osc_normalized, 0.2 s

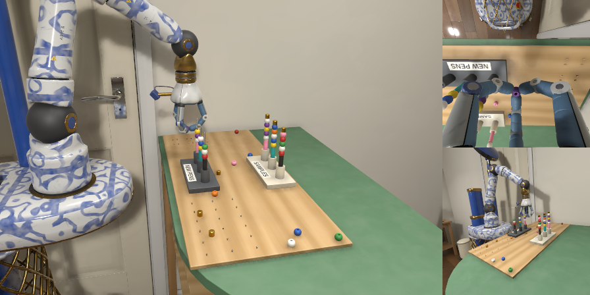R 400 111 101, 0 0 -100, 50 87 0, 10, tips 0 -13 133, 12 7 132, -11 6 132. Base. Camera 275 -876 446, 21 90 -37, 97 -22 1

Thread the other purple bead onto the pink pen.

[0.051, -0.140, 0.237, 0.000, 0.000, 0.000, 1.00, 0.000, 0.000, 0.000, 0.000, 0.000, 0.000, 0.000, 0.000, 0.000, 0.000, 0.000, 0.000]
